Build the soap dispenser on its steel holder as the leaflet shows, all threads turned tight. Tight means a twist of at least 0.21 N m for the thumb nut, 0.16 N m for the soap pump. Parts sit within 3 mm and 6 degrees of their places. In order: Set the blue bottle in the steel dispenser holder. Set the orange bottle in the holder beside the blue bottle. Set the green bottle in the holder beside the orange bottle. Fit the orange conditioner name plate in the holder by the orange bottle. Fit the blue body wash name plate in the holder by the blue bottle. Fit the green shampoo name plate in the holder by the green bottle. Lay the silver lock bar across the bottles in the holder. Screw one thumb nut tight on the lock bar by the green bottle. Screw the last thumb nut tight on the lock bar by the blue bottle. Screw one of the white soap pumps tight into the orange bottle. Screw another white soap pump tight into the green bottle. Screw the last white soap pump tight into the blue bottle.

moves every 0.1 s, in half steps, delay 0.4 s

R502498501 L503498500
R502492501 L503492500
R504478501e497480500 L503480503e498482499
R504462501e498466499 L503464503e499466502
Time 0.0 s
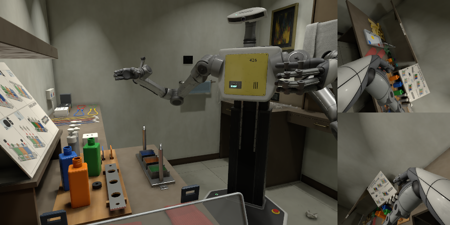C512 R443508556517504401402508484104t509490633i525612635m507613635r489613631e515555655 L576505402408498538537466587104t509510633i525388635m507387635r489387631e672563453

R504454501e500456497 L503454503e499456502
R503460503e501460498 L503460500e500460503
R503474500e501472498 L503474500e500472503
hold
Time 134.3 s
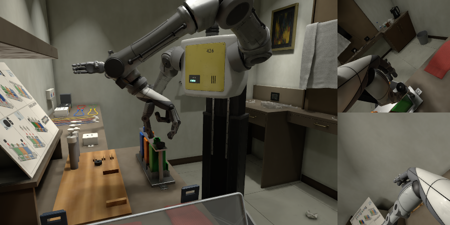C512 R388499553499504400400508501104t509490633i525612635m507613635r489613631e477546637 L493552412501600500402501481041t514478634i526420635m507421635r489457571e539461404

L504500498500388503500e585502464
L504500498500388503500
L503500500500388503500
L503500500500388503500
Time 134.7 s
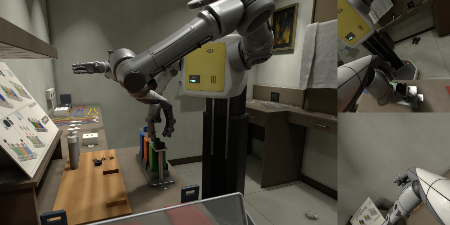C512 R389499553499504400400508501104t509490633i525612635m507613635r489613631e477546637 L493552412501600499453500412041t514478634i526420635m507421635r489457571e553467395

L504500498500388503500e593474489
L504498498499388504500
L501498498499388504500
L502498501499386504500
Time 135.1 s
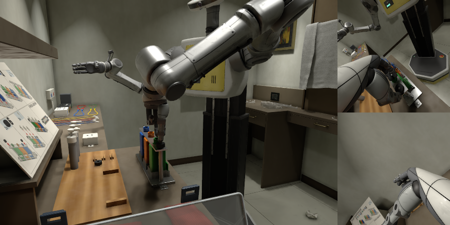C512 R389499553499504400400508501104t509490633i525612635m507613635r489613631e477546637 L493553412502600500521499402041t514478634i526420635m507421635r489457571e567465390

L502498501499388502500
L500496503499392502500
L500496500497404503500e442420545
L503496497496418502500e454456530
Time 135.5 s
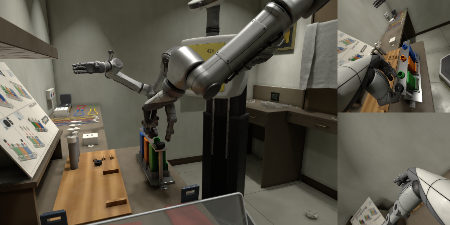C512 R389499552499504400400508501104t509490633i525612635m507613635r489613631e477546637 L493553411501600501589499455041t514478634i526420635m507421635r489457571e584454391

L509502495496424499500e462482518
L507500495496414499500e458502507
L505500497496398499500e454530496
L506500499496390499500e449554486
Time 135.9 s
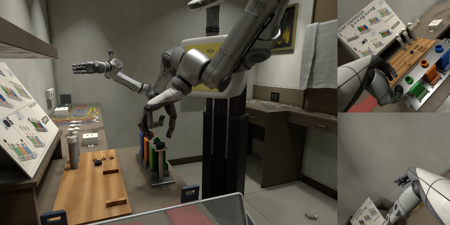C512 R388499553499504400400508501104t509490633i525612635m507613635r489613631e477546637 L492552412500600502599500516041t514478634i526420635m507421635r489457571e576440398

L506500502497394497500e441562490
L491488511497424497500
L471476520497458497500
L443476534496476499500
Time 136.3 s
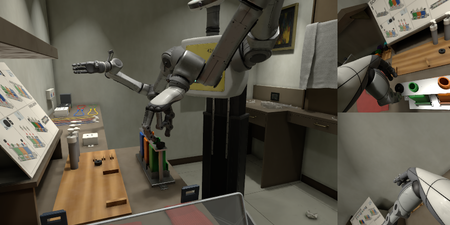C512 R389499552499504400400508501104t509490633i525612635m507613635r489613631e477546637 L492552411499600502568499573041t514478634i526420635m507421635r489457571e569440399

L423486543496478499500
L411498548498476499500
L408506548500474500500e395518561
L411514548500474500500e398528563
